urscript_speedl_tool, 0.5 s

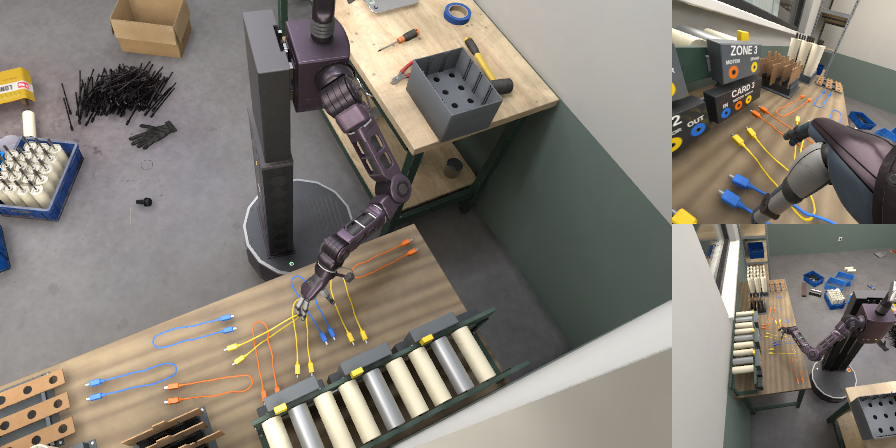R 52 1361 472, 20 90 -38, -88 0 -48, 81, tips 13 -10 103, 20 89 104, 5 89 105, -8 34 56, -18 32 51. Base. Camera 2232, 7 87 49, 100 -8 0

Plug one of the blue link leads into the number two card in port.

speedl(in_tool([-0.019, 0.000, 0.037, 0.00, 0.00, 0.00]), a=5)
rq_move(55)
set_thumb([0.001, 0.025, 0.002])
set_index([0.001, -0.023, 0.003])
set_middle([0.000, -0.024, 0.000])
set_ring([0.000, 0.000, 0.000])
set_little([0.000, 0.000, 0.000])
set_base([0.000, 0.000, 0.000])
